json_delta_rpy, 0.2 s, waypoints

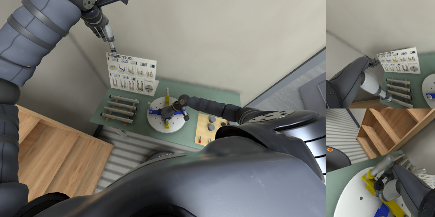R 384 -150 84, 0 0 -100, 9 100 0, 16, tips 12 25 125, 18 67 126, 6 45 69, -10 41 62, -22 40 56. L 604 25 539, 0 0 -100, -100 0 0, 96, tips 15 12 123, 21 -106 124, 4 -106 125, -13 -107 122, -28 -104 102. Base. Head -20 62. Camera 111 -22 820, 44 -16 -88, -34 -94 0

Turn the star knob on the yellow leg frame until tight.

{"right": {"position": {"x": -1.2, "y": -0.3, "z": 0.1}, "rotation": {"roll": -0.2, "pitch": 0.1, "yaw": -0.1}, "grip": 0.03, "thumb": {"thumb_x": 2.9, "thumb_y": -0.4, "thumb_z": -1.0}, "index": {"index_x": -2.9, "index_y": 1.5, "index_z": -1.0}, "middle": {"middle_x": 0.0, "middle_y": 0.0, "middle_z": -0.8}, "ring": {"ring_x": -0.1, "ring_y": 0.0, "ring_z": -0.3}, "little": {"little_x": 0.1, "little_y": 0.1, "little_z": -0.4}}, "left": {"position": {"x": -0.6, "y": -0.3, "z": 0.3}}, "head": {"pan": 0.1, "tilt": 0.0}}
